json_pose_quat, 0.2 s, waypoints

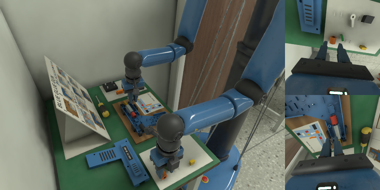R 458 -113 863, 1 -12 -99, 100 0 1, 14. L 473 261 837, 0 0 -100, -99 -10 0, 34. Base. Camera 660 542 1432, -28 -73 -62, -93 37 -1
{"right": {"position": [0.458, -0.113, 0.863], "rotation": [0.044, 0.707, 0.705, -0.040], "gripper": 0.014}, "left": {"position": [0.473, 0.261, 0.837], "rotation": [0.001, 0.743, -0.669, -0.001], "gripper": 0.034}, "base": [0.000, 0.000, 0.000]}

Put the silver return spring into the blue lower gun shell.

{"right": {"position": [0.465, -0.063, 0.862], "rotation": [0.042, 0.705, 0.707, -0.039], "gripper": 0.008}, "left": {"position": [0.474, 0.261, 0.837], "rotation": [-0.001, 0.738, -0.675, 0.000]}, "base": [0.001, 0.000, 0.000]}
